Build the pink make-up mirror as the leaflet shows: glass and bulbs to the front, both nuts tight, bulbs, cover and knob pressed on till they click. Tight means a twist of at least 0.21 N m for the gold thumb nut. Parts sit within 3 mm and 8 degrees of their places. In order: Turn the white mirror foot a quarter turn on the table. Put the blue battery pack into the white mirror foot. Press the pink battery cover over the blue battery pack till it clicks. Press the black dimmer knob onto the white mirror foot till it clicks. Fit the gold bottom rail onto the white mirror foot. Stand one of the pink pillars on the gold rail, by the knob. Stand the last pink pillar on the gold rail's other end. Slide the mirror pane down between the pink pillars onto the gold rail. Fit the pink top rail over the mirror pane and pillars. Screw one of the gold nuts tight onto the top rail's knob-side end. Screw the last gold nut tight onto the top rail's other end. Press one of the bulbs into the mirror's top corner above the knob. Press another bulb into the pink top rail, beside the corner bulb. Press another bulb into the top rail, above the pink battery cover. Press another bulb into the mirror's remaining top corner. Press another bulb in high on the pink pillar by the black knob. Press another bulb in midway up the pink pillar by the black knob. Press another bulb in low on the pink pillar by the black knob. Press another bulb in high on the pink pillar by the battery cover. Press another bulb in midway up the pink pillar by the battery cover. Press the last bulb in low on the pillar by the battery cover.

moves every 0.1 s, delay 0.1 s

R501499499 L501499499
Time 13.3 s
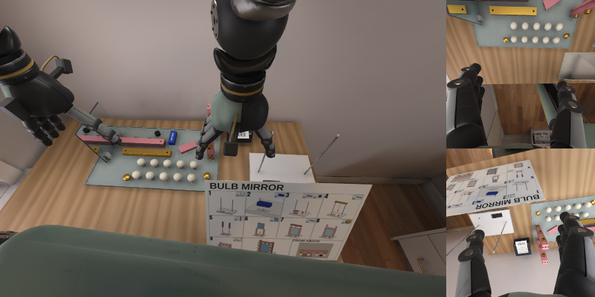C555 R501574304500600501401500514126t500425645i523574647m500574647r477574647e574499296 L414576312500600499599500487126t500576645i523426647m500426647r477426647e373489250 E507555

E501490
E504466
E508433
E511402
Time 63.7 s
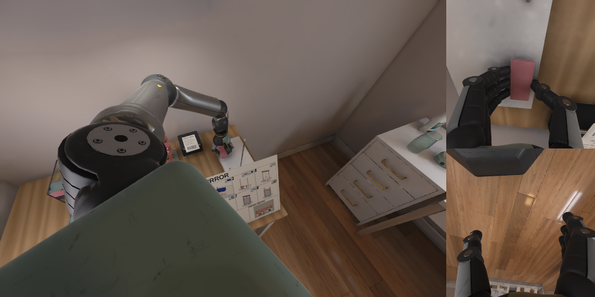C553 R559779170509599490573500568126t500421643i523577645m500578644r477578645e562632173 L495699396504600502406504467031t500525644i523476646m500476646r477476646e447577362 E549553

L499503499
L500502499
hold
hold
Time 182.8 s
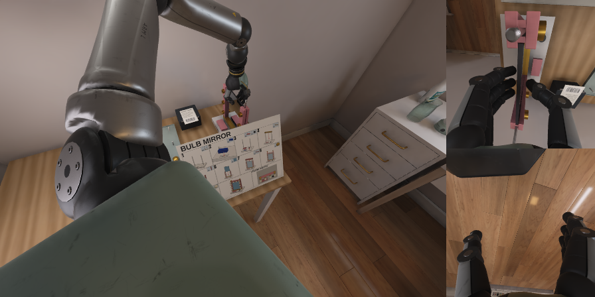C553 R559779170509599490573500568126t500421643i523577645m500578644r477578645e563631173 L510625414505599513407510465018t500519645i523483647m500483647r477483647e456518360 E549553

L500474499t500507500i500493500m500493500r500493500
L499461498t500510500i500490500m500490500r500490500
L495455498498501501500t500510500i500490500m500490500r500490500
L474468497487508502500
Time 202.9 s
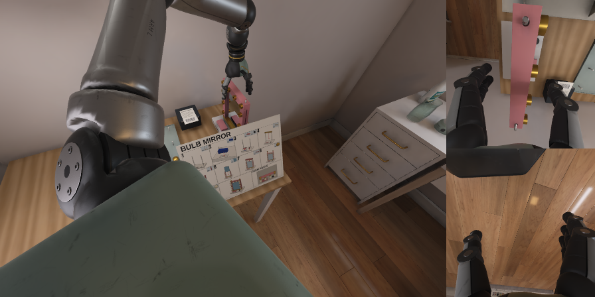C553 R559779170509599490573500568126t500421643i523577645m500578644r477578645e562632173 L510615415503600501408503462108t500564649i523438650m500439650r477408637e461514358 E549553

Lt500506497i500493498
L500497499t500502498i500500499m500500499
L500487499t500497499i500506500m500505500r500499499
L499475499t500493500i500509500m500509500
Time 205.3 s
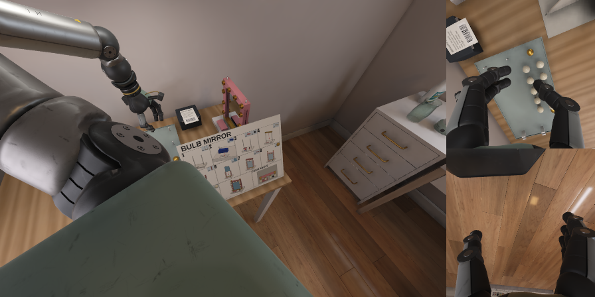C553 R559779171509599490573500568126t500421643i523577645m500578644r477578645e563632174 L422625375514599501497501400039t500532645i523475646m500475646r477401632e389512315 E549553

L454527467497473502500r500497497
L455527466497472503500
L456527466497472503500t500499500
L456528466497471503500
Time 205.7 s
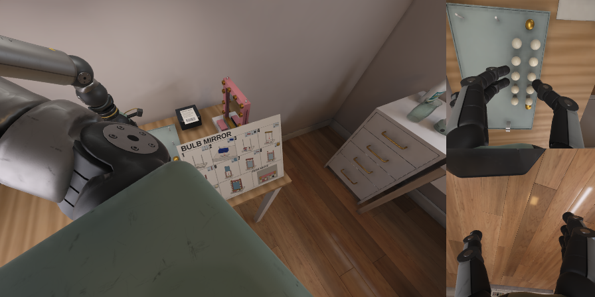C553 R560779171509599490573500568126t500421643i523577645m500578644r477578645e563631174 L402637361511599501537497407039t500530645i523473646m500473646r477398629e384514305 E549553

L456528466498470504500
L456529466498469505500
L457528466498468505500
L460525469499469505500e490519480
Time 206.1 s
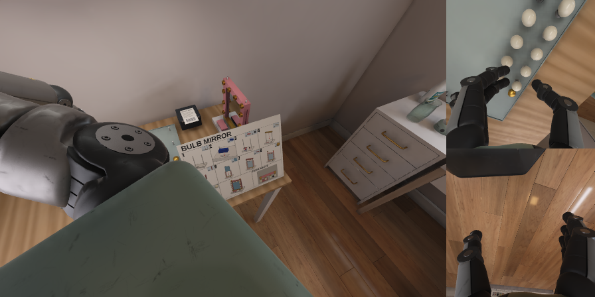C553 R560779171509599490573500568126t500421643i523577645m500578644r477578645e563632174 L383650347505600501575496434038t500529645i523473646m500473646r477397629e379520298 E549553

L464522472500472505500e486531466
L470518477501476504500e485544453
L477514481501481503500e490544458
L484511485500486503500e495535471
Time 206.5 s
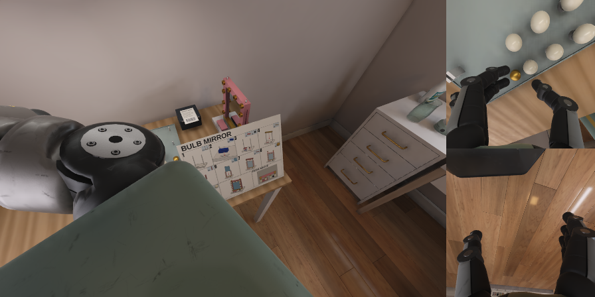C553 R560778171509599490573500568126t500421643i523577645m500578644r477578645e564631173 L365661335498600501597502475038t500529645i523473646m500473646r477397629e373538279 E549553

L493504493499493502500e498518487
L499501499
hold
hold
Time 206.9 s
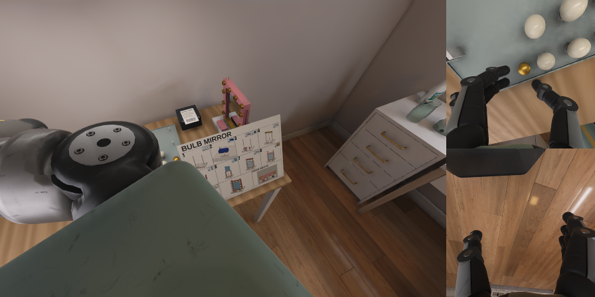C553 R560779171509599490573500568126t500421643i523577645m500578644r477578645e563632174 L362664332496600500599504483038t500529645i523473646m500473646r477397629e372543276 E549553

hold
hold
hold
L502499501
hold
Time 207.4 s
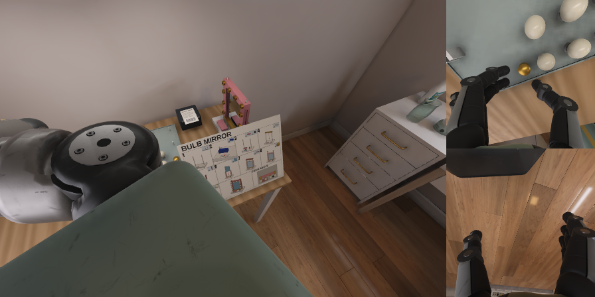C553 R560779171509599490573500568126t500421643i523577645m500578644r477578645e563632174 L362664332496600500599504483038t500529645i523473646m500473646r477397629e372543276 E549553

hold
hold
L504510498
L505522498500501500500
L504525499
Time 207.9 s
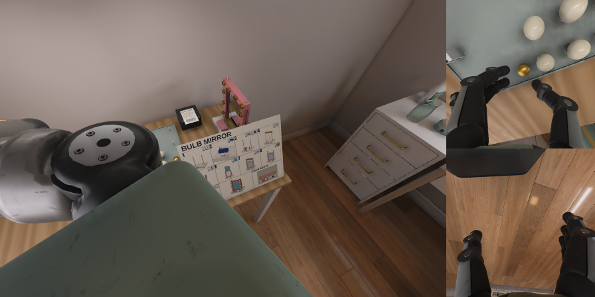C553 R560779171509599490573500568126t500421643i523577645m500578644r477578645e563632174 L363666332496600500599504483038t500529645i523473646m500473646r477397629e372544277 E549553

L502521500
L501511500
L501503500
hold
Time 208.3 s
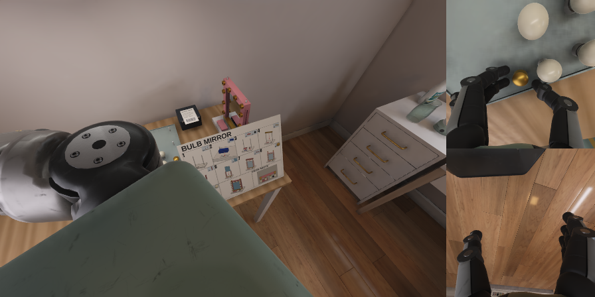C553 R560779171509599490573500568126t500421643i523577645m500578644r477578645e563632174 L364675332496600500598504482038t500529645i523473646m500473646r477397629e372550279 E549553

hold
Lt500498500i500501500m500501500
Lt500495500i500505500m500504500
Lt500495500
Lt500495500i500505500m500504500
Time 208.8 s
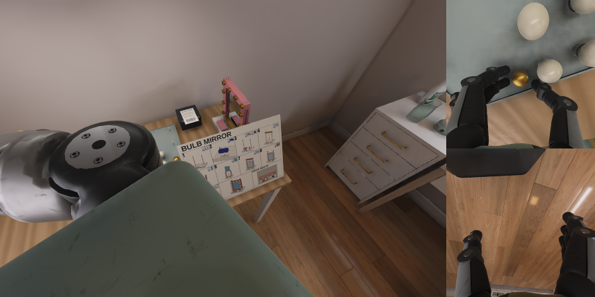C553 R560779171509599490573500568126t500421643i523577645m500578644r477578645e563632174 L363675332496600500598504482035t500527645i523474646m500474646r477397629e372550279 E549553

Lt500495500i500505500m500504500
Lt500495500i500505500m500504500
Lt500495500i500505500m500504500
Lt500495500i500505500m500504500
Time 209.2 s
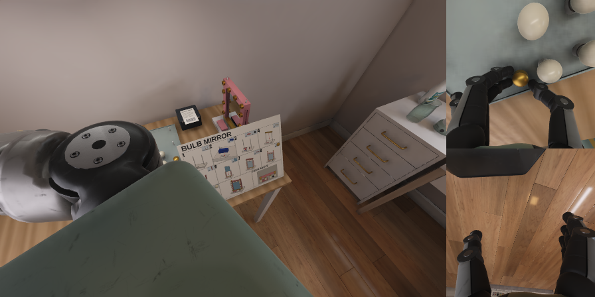C553 R560779171509599490573500568126t500421643i523577645m500578644r477578645e563632174 L363675332496600500598504482025t500521645i523481646m500479646r477397629e372550279 E549553

Lt500499500i500505500m500499500
Li500505500m500499500
Lt500496498i500502499m500503499
Lt500489496i500506497m500508498r500505504
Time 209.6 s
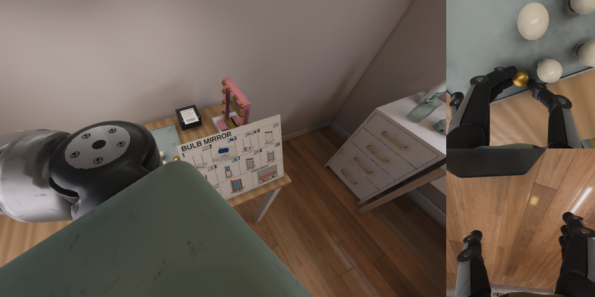C553 R560779171509599490573500568126t500421643i523577645m500578644r477578645e563632174 L363675332496600500598504482023t500520645i523485647m500479647r477397629e372550279 E549553

L501497499t500488496m500508498r500506505
L501487500t500488496i500508497m500509498r500506505
L501476500t500488496m500510497r500506505
L500473499i500509497r500506505
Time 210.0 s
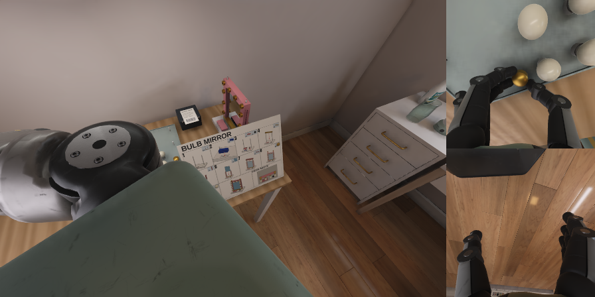C553 R560779171509599490573500568126t500421643i523577645m500578644r477578645e563632174 L364672332496600500598504482019t500517645i523485646m500480647r477403633e372549278 E549553

L499477499r500507505
L500487501t500489496r500507504
Lr500507504
Lr500507504
